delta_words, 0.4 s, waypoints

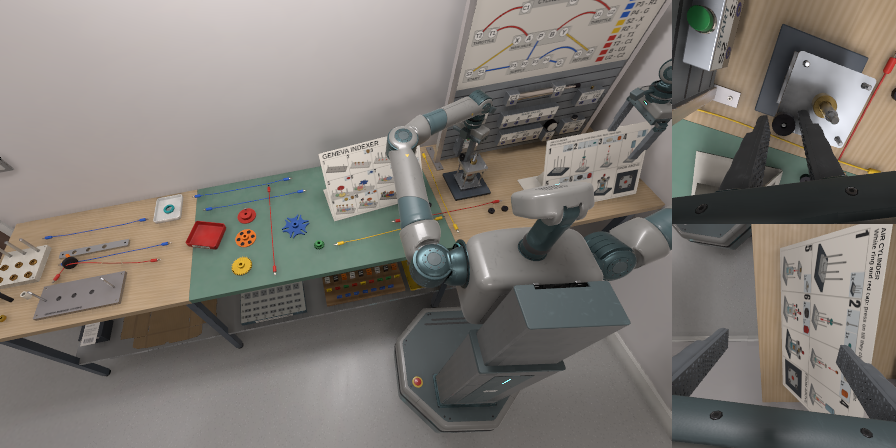R 900 845 880, 0 100 0, -2 0 100, 128. L 448 1035 1048, 0 100 0, 62 1 -78, 34. Base. Camera 1192, -7 82 57, 100 8 0

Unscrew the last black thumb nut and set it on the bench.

R right 0 L right 0 cw 56 B500500500
